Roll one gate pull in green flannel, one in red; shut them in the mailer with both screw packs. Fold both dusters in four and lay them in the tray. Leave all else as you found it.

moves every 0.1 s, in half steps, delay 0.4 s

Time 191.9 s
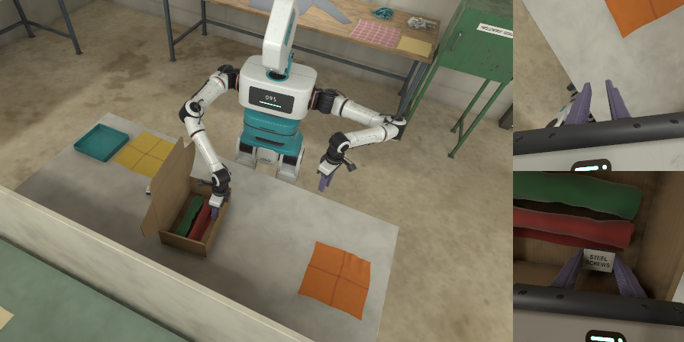C549 R476830471491600503528500596059e447730528 L589779476500600500433500426030e654722513

hold
hold
hold
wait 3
R502486499500500500508
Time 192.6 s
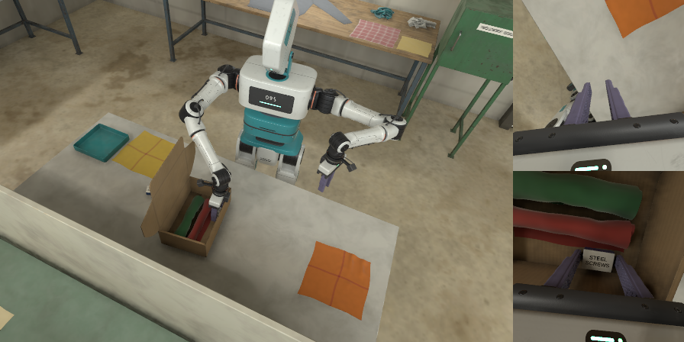C549 R476830471491600503528500596071e447730528 L589779476500600500433500426030e654722513

R502468499
R503448500
R503434500
R503422500e494450509
R504416505
R502414513
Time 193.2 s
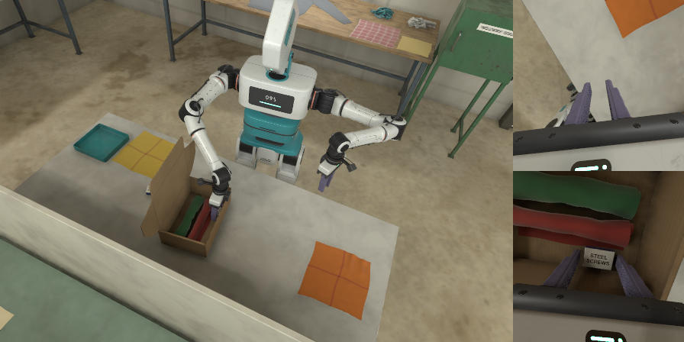C549 R476825471491600503528500596079e446727528 L589779476500600500433500426030e654722513

R504416522
R505424529500496500500
R507434535500490500500
R509442548501486502500
